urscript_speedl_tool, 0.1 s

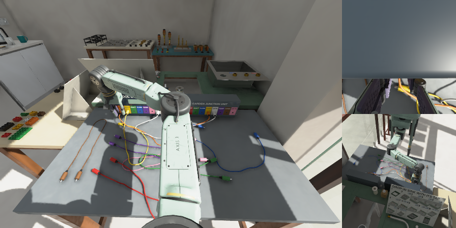R -292 461 583, 1 97 23, 100 0 -3, 27. Base. Camera 516, 0 63 78, 100 0 0

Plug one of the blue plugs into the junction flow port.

speedl(in_tool([-0.005, 0.009, -0.020, 0.00, 0.00, 0.00]), a=5)
rq_move(198)
set_base([0.000, 0.000, 0.00])
